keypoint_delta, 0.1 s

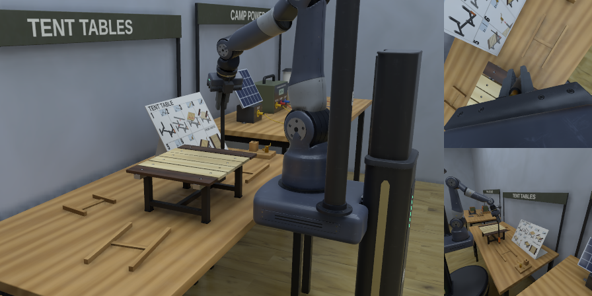R -2 275 1614, -13 91 40, 95 -1 33, 13. Base. Camera 563, 0 26 97, 100 0 0

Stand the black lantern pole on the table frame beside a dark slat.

R501525499511500505487500496 B500500500
